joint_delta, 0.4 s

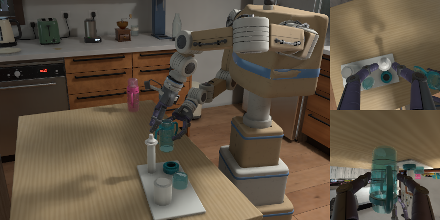R joints 9 -7 -45 84 1 -33 -89, 428 110 66, 64 61 -47, -69 73 0, 55, tips 0 -38 146, 0 33 146. L joints 106 39 -112 100 -62 -11 -125, 507 278 191, 42 -4 -91, -8 -100 0, 30, tips 0 24 146, 0 -23 147. Torso joints 550. Base. Camera 611 1265 659, -13 -91 -38, -99 14 1

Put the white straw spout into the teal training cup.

R500500500498500501500485t500522495i500470491 L496502498498503494503501t500500500i500500500 B500500500
